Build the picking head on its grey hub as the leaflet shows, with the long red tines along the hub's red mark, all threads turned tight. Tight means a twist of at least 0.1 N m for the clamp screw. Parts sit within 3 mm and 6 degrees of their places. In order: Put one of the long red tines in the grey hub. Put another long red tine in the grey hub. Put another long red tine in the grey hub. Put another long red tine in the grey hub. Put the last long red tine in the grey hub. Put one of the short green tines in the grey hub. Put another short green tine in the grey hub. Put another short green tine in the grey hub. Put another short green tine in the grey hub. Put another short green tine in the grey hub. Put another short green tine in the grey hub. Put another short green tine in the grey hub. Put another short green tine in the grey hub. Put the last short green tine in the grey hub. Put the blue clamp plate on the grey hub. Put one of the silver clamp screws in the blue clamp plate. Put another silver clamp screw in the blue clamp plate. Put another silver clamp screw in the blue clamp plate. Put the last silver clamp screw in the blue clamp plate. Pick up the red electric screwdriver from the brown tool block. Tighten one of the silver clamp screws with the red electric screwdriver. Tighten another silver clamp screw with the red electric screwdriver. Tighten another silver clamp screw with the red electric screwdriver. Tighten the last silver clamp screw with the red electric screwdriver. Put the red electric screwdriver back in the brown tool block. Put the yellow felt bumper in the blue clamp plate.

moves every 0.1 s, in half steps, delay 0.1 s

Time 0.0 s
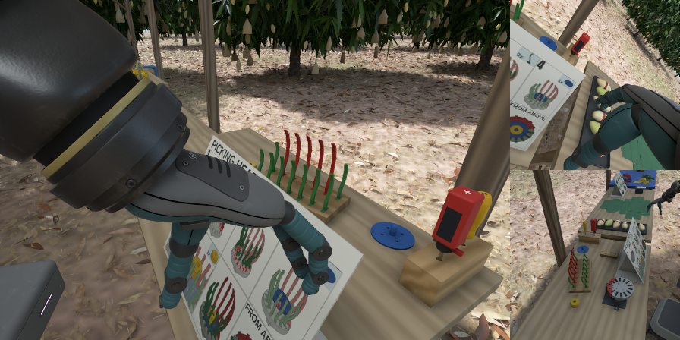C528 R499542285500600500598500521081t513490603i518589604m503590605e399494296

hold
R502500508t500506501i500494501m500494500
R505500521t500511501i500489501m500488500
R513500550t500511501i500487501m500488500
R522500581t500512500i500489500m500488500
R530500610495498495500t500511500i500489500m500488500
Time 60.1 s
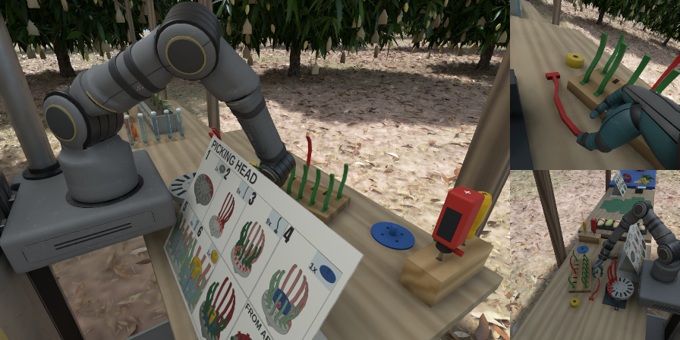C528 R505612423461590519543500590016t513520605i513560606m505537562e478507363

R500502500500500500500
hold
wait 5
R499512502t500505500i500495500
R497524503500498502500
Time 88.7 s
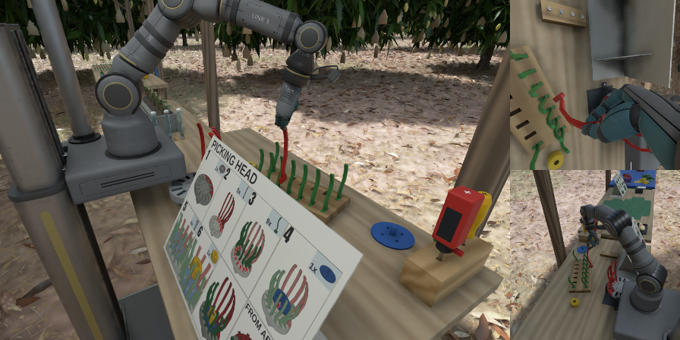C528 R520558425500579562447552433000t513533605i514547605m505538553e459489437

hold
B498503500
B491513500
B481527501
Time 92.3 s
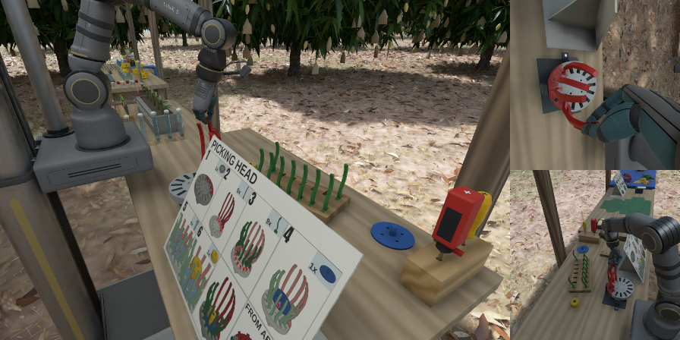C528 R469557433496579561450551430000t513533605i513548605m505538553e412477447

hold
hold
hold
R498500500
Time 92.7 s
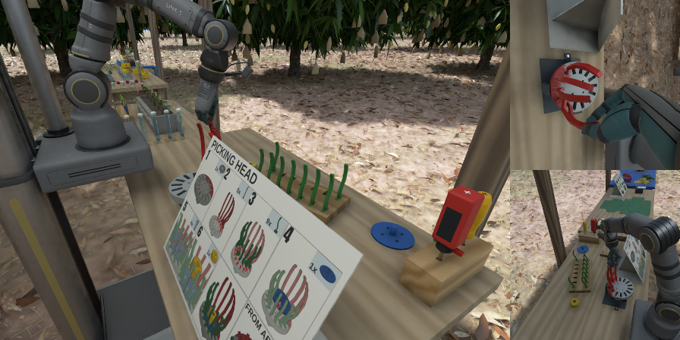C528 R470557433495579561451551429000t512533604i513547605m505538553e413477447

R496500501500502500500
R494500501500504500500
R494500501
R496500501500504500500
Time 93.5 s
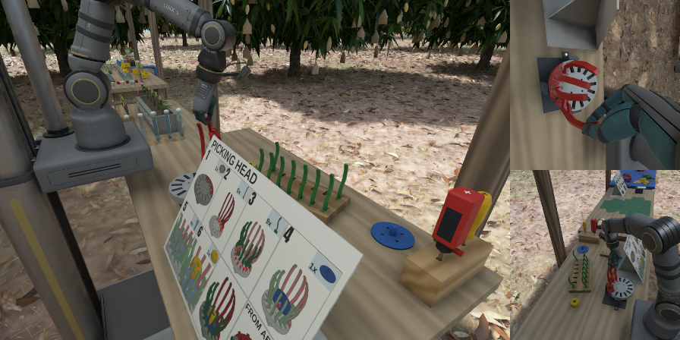C528 R469557434497579561449552431000t512533604i513547605m505538553e412476447

R503500495
R503502495
R501506498
R502508500
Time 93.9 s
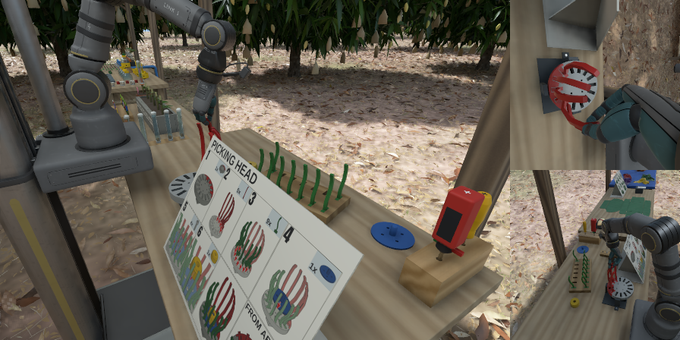C528 R469557433497579561449551431000t512533604i513547605m505538553e412477447

R500512500
hold
hold
hold
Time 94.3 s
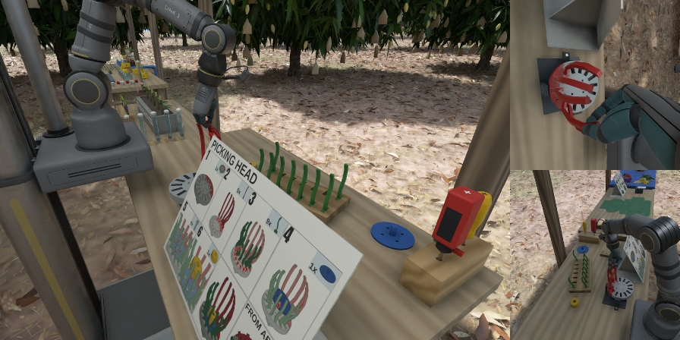C528 R469559433497579561449551431000t512533604i513547605m505538553e413477447

hold
R502506501
R502512501
R504516501499500502500
R504516501
hold
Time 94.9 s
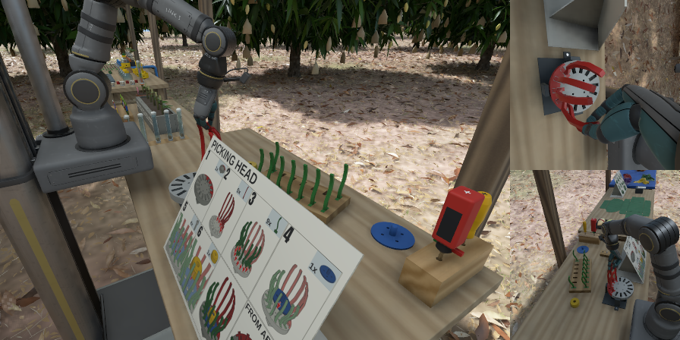C528 R469561433497579561449551431000t512533604i513547605m505538553e414478448

R502506501
hold
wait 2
R500498500t501506498i501494498
Rt500502499i500498499
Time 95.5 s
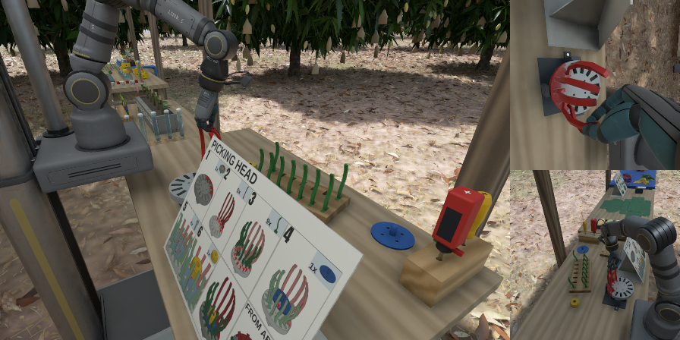C528 R469562433496580560449551430000t512533604i513547605m505538553e415478448

Rt500499500i500501500
R500496498t500499500i500501500
R498484490t500498500i500502500
R494472483t500498500i500502500
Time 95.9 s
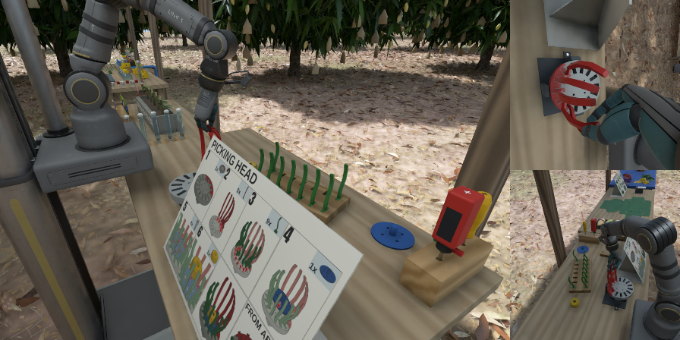C528 R469561433496580560449550430000t512531605i513549605m505538553e414478447

R497460478t500494500i499506500m500500501
R507456480t500490500i499509500m500501503
R539460492496504499500m500499505
R572470509489508497500m500499503
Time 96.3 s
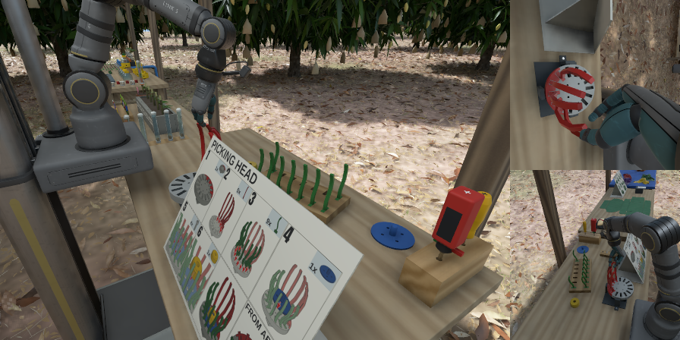C528 R470554430497580560449550430012t512523605i513557605m505538556e413477446

R609490530476514494500m500499505
R627514544463520491500t501499500
R631544554454524489500m500500504
R625570555452526489500
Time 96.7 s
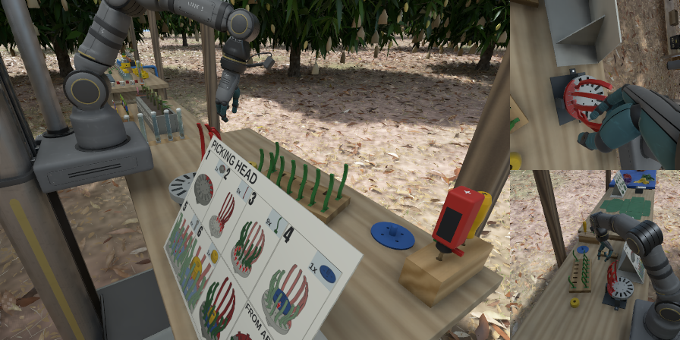C528 R490555435506590544443539428015t513520604i512559605m505537561e426485453

R613592554452524491500
R599604549457522494500
R577604543470516495500
R555596531483510496500
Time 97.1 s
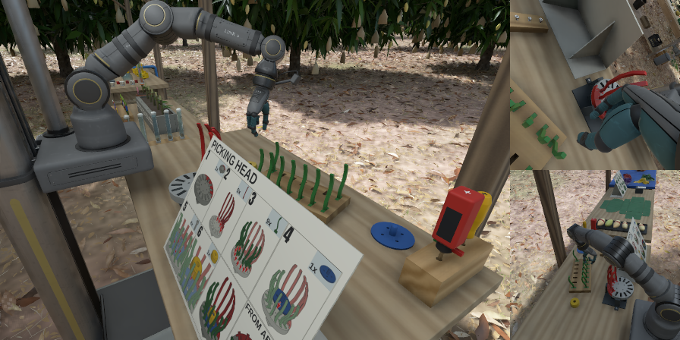C528 R508572443513597519435522427015t513520604i512559605m505537562e441504462

R534576520
R519556512498502499500
R510532506
hold
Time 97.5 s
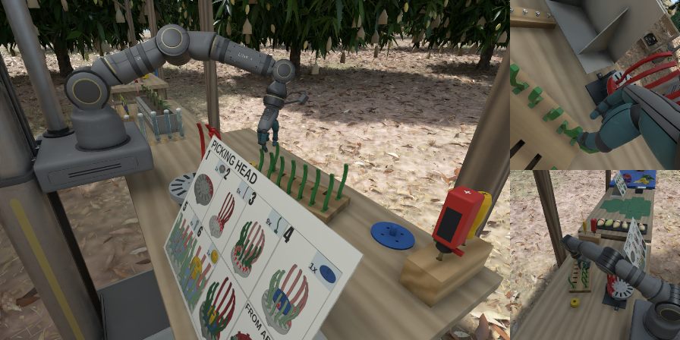C528 R513583446514598515434521428015t513520604i512559605m505537562e445513462

R500504500
hold
hold
R500506502t500503500i500497500
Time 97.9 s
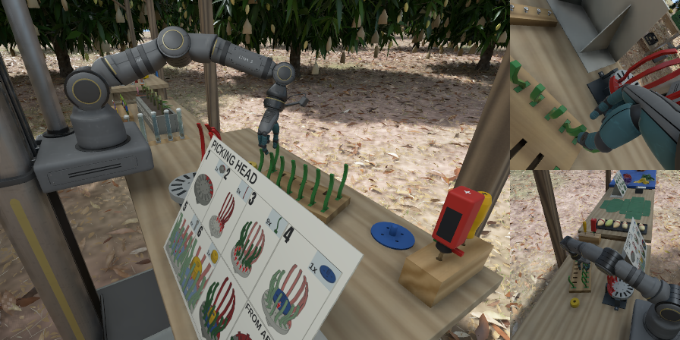C528 R513584446514598515434521428015t513520604i512559605m505537562e445513462

R501516504500502500500t500505500i500495500
R503524505t500505500i500495500
R503526505t500504500i501494500
R503520503t500504500i501495500
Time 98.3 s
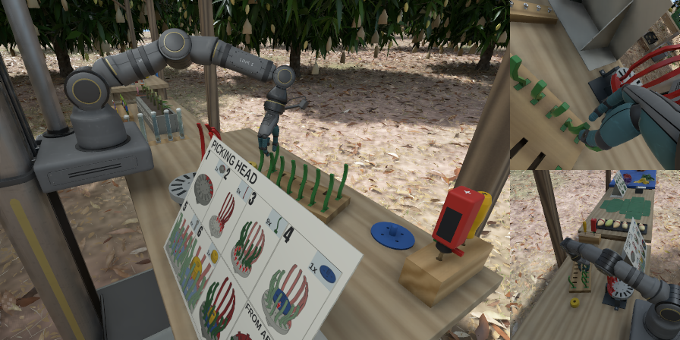C528 R513587447514598515433521429007t513525604i513554605m505537562e446516463

R503514503t500504500i501495500
R502506501t499504500i500495500
Rt499504500i500495500
Rt500505500i501494500
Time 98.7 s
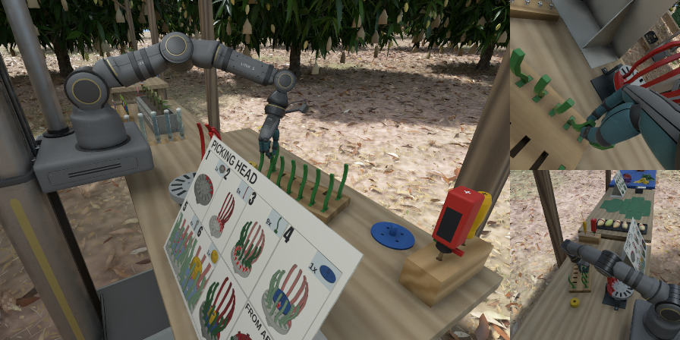C528 R514589447514598515433521429000t512529605i513548606m505537562e447517463

R500498500t500501499i500497499
R500486500t501505498i501494497m500500499
R500470500t501508497i501492496m500500497
R501448496i501494497
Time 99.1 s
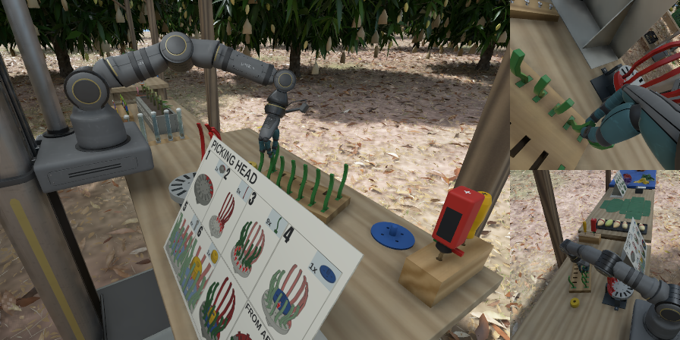C528 R514587447514598515433521429000t513529604i514546605m505537561e447516462

R502430493500496500500t501510497i501492497m500500497
R504408483500486500500m500500497
R504390476500472500500t501509498
R504382468500450500500
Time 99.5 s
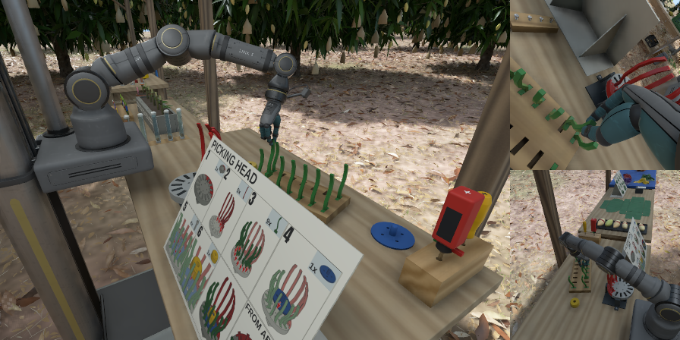C528 R514573445513598516438521424000t513531604i513546606m506537557e444510461

R505384464500432500500m500500497
R505396464500420500500
R504408468500416500500
R503418470500416500500
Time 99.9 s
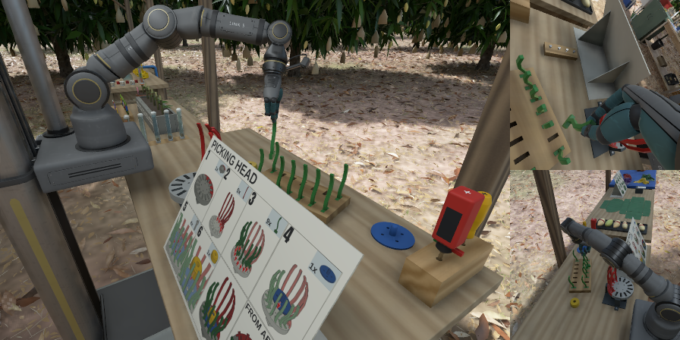C528 R515554439505598521476522405000t513531605i513547606m506537554e438498459

R501422471498416500500
R500422469498416500500
R499424469498414500500
R498424468500414500500
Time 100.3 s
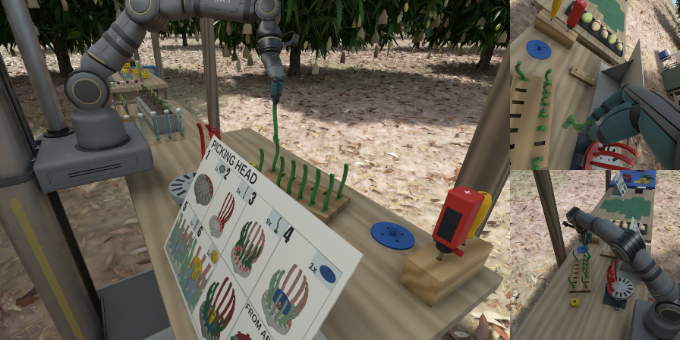C528 R514541434495598520525521405000t513531605i513547606m506537554e430489455

R496426468500414500500
R495426464500416500500
R493428463500416500500
R488430460500416500500
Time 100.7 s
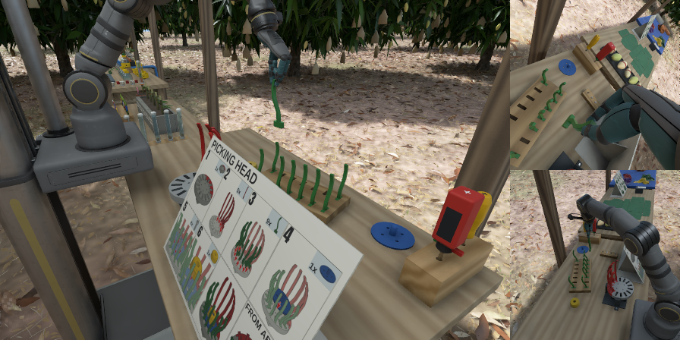C528 R513528428485598515567521429000t513531605i513547606m506537554e423482449

R485432456500414500500
R478438454500414500500
R473446449500414500500
R464458445500414500500
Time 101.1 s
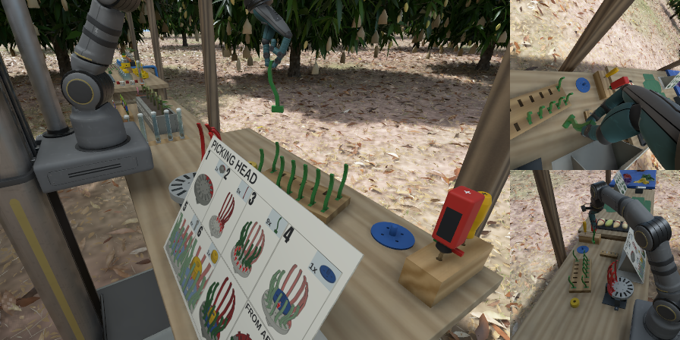C528 R510517420480598506593521471000t513531605i513547606m506537554e419480441

R457468443500414500500
R451484444500414500500
R445498446500414500500
R442516451500414500500
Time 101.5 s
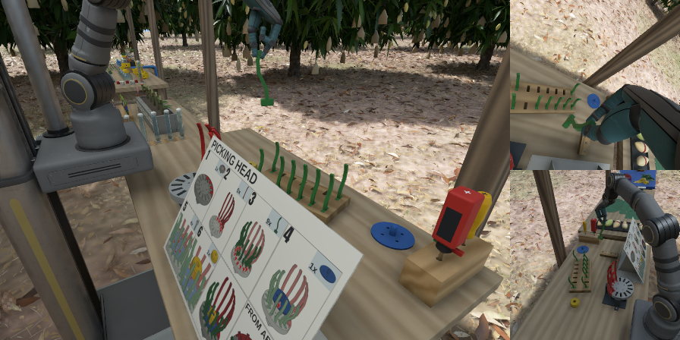C528 R501514410480598496596521521000t513531605i513547606m506537554e417479435

R442528457500414500500
R442540465500414500500
R443550471500414500500
R445556477500416500500
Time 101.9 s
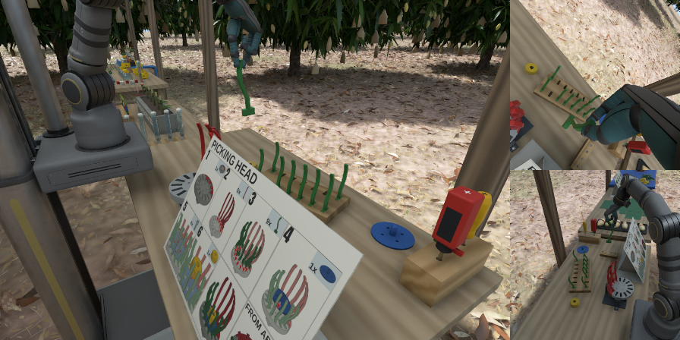C528 R491520403485598486573521565000t513531605i513547606m506537554e415479430

R447560485500416500500
R450564490498416500500
R451566494498414500500
R450574496498414500500
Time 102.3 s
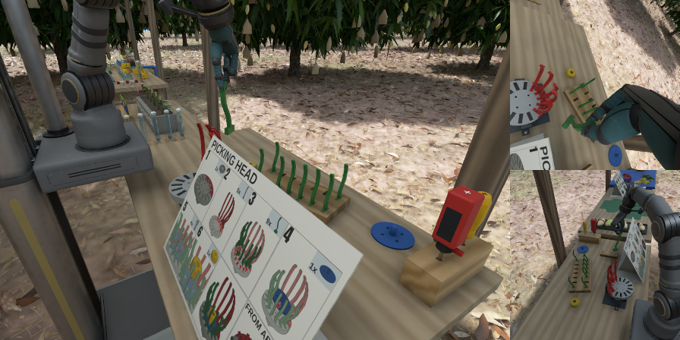C528 R483530400494598480533521592000t513531605i513547606m506537554e415480428

R446582499500416500500
R441600504500422500500
R438612509500432500500
R441616513500452500500
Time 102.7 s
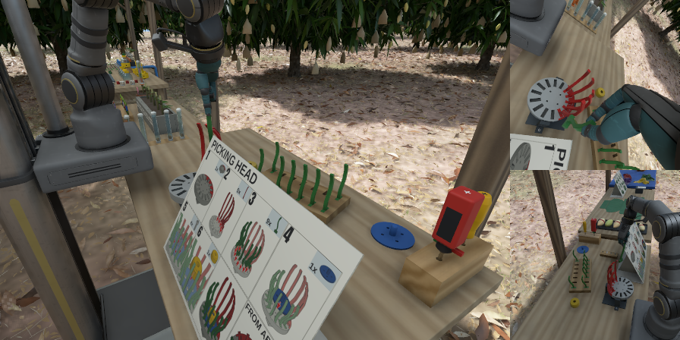C528 R473547400504598480488521597000t513531605i513547606m506537554e414479427

R450610515500472502500
R462592512
R473574509
R485556506
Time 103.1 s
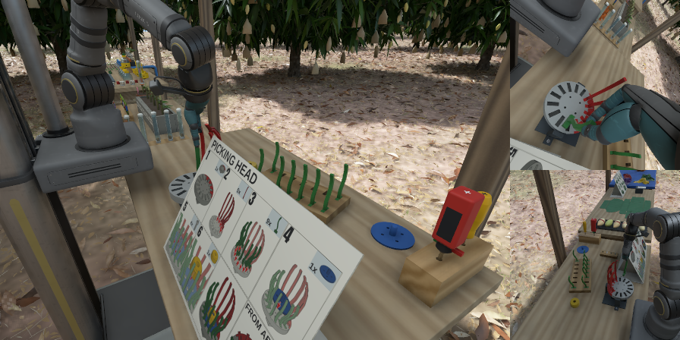C528 R465564402505598480475520595000t513531605i513547606m506537554e414479427

R493542504
R499526502
hold
hold
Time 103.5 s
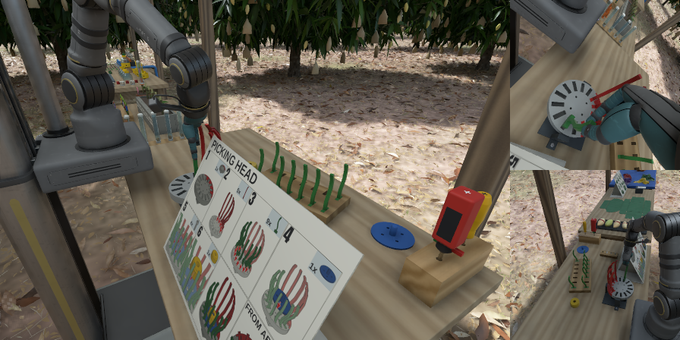C528 R464570403505598480476520595000t513531605i513547606m506537554e415480426

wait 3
R502498500
R504498501
hold
R502500501
hold
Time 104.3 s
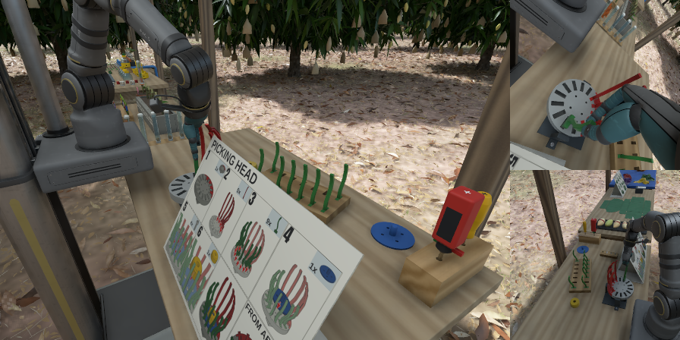C528 R465570403505598480476520595000t513531605i513547606m506537554e415480426

hold
R500504500
R502508500
R502510500500502500500
R502510500
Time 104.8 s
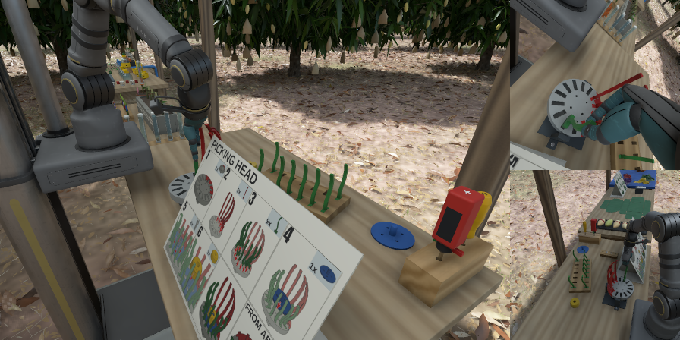C528 R465571403505598480476520595000t513531605i513547606m506537554e416481426

R500510500
R500510500
R500512502498500499500
R499514504495500497500
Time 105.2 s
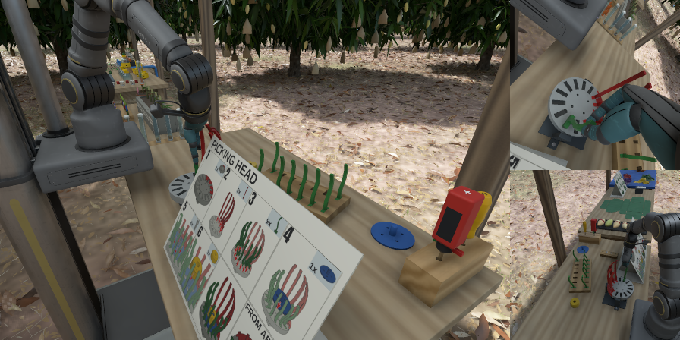C528 R465573403505598480477521595000t513531605i513547606m506537554e416481426

R500516506
R498516507495500497500
R499512504
hold
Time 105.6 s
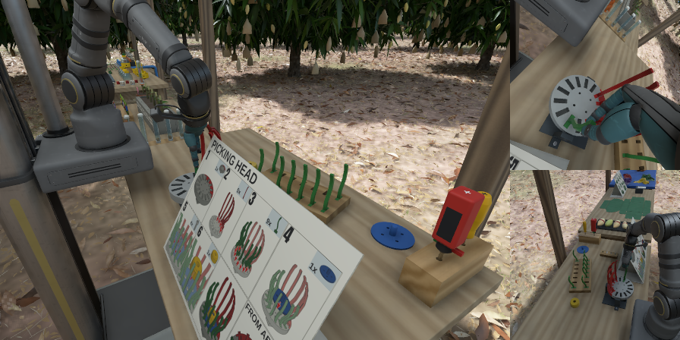C528 R464575403507597477477524594000t513531605i513547606m506537554e416481426

R500502500
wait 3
Rt501507498i501493498
R500498502t500502499i500498499
Rt500499500i500501500
R500494502t500499500i500501500
R501484504t500498500i500502500
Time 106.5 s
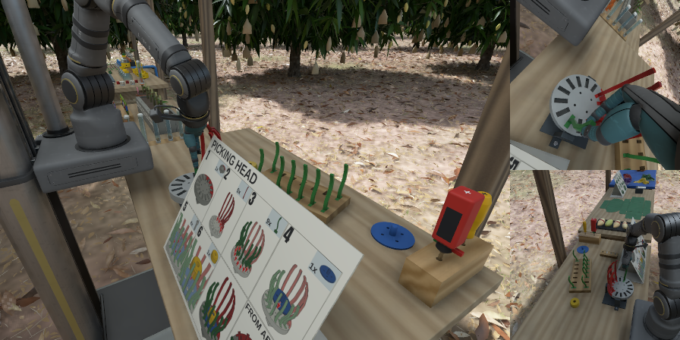C528 R464575404507597477477524594000t512530605i513548606m506537554e416481426

R500468508t500498500i500502500
R504448509t500495500i499506500m500500501
R513432509502504501500t500491500i499510500m500500502
R534416504511516501500m500498504
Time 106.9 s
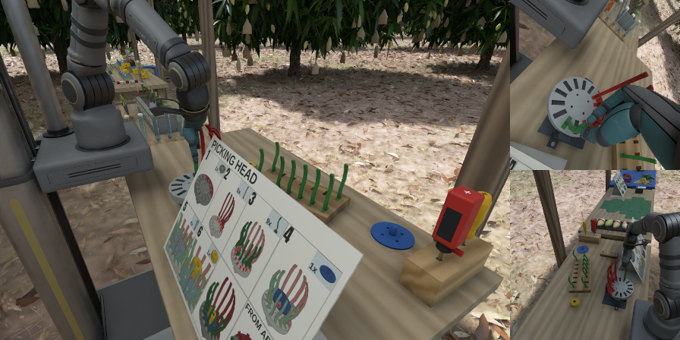C528 R464569405507597477477524594006t512526605i513552606m506537555e413479429

R559406504517532504500m500500505
R585410510528546503500m500500504
R603422524533558502500m500501503
R615452547539564498500
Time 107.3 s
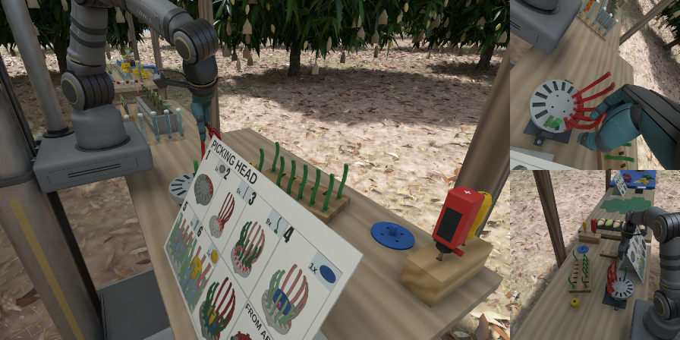C528 R474554406502599487495513599015t512520605i512559606m506536560e417481426

R620480569540570494500m500500502
R617518582541570490500
R612546585542572485500
R603572581539570482500
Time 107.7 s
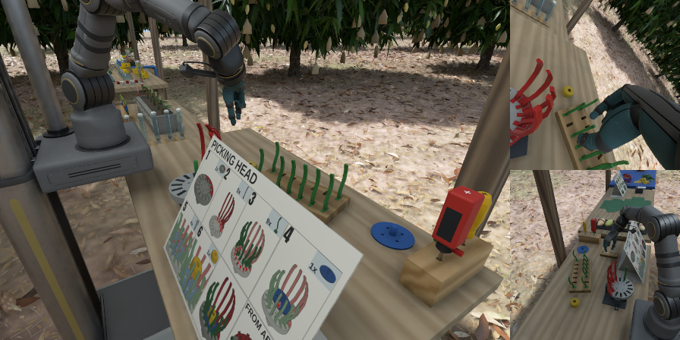C528 R494551418504600509534490593016t512519605i512559606m506536562e422484425

R596588577532564480500
R587600569523548484500
R579606561514532488500
R564602550
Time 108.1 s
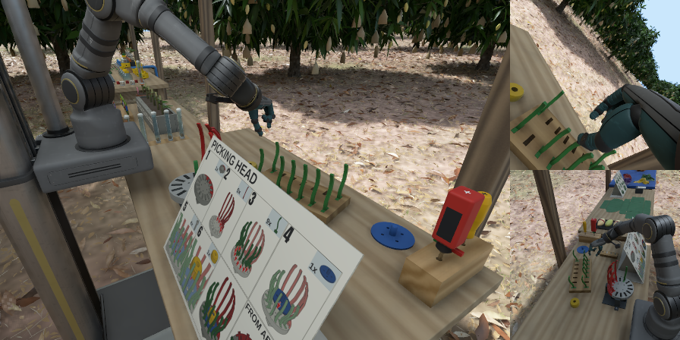C528 R511566431520595523561470573016t512519605i512559606m506536562e428489424

R549590539
R532572527
R519554518
R508532508
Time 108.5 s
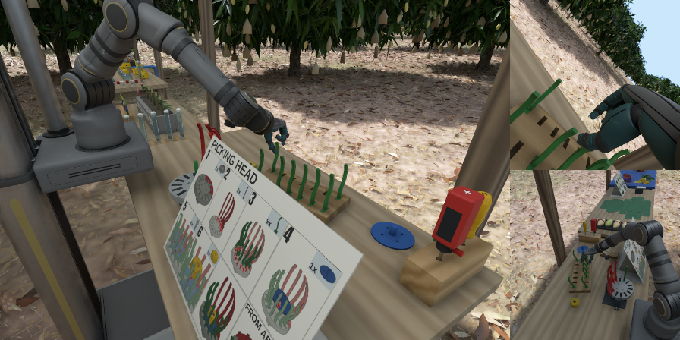C528 R519581438522595524564468570016t512519605i512559606m506536562e435497422

hold
hold
hold
hold
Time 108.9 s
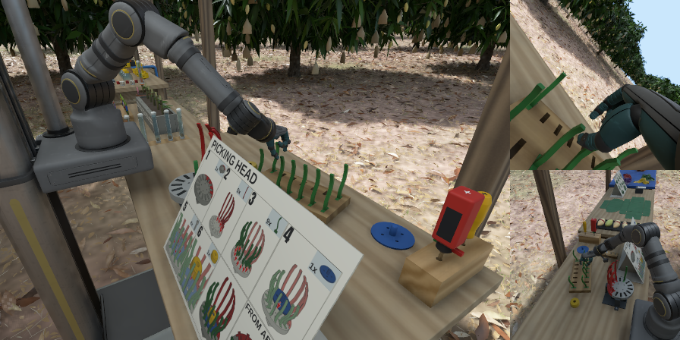C528 R520584438523595523564467570016t512519605i512559606m506536562e436499422

hold
R505508505500502502500t501506500i501493500
R508516508
R509526510502502501500t500506500i500493500
R506526509t500505500i500493500
R503524505t500505500i501493500
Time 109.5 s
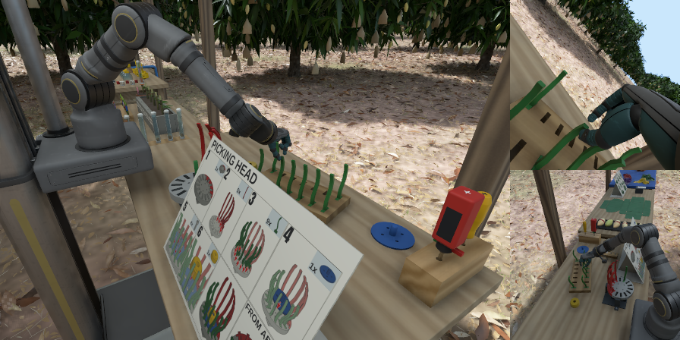C528 R521587440522595524565467569005t513526605i513551606m506536562e438501422

R503514503t500505500i501493500
R502508501t500505500i501493499
Rt500501499i500496499
Rt500505498i501493497m500500499
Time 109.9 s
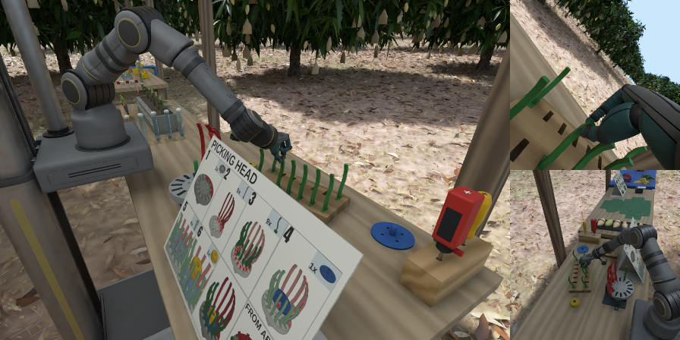C528 R521589440522594524565467569000t513529605i514546606m506536562e439502422

R500498500t501508497i502491497m500500497
R500486500t501510497
R500470500t501509497m500500497
R500448498i500495498m500500497
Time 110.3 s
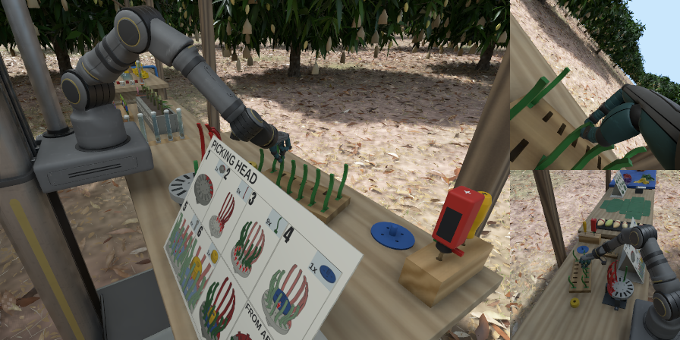C528 R522587440522594524565467569000t513528605i515543605m506536559e438501422

R499428496
R495402487
R489378480m500500497
R480360468500494500500
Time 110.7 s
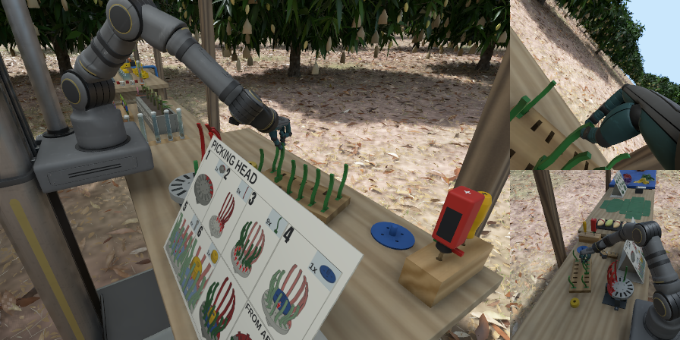C528 R521572438522594524565467569000t513528605i514543605m506536556e433493424

R471352460500486500500
R461354452500474500500
R451362444499466502500m500501499
R434376434499458502500
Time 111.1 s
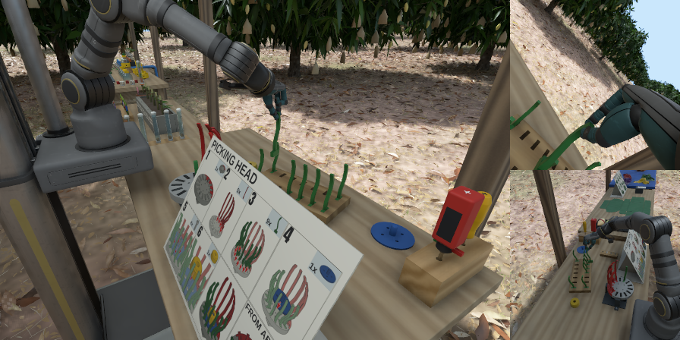C528 R515547431519595526556467576000t513528605i514543605m506537554e425486425

R416392428500454502500
R396418421500454500500
R381444421500452500500
R368476428500452500500
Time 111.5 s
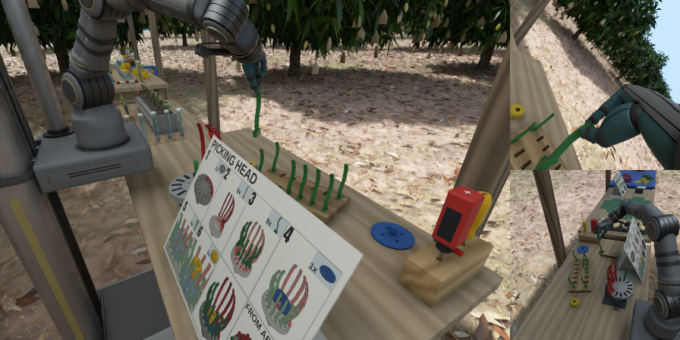C528 R498531418512595529534468588000t513528605i514543605m506537554e421485421

R361502440500452502500
R361532463500454502500
R366556490500454502500
R384578529500452502500
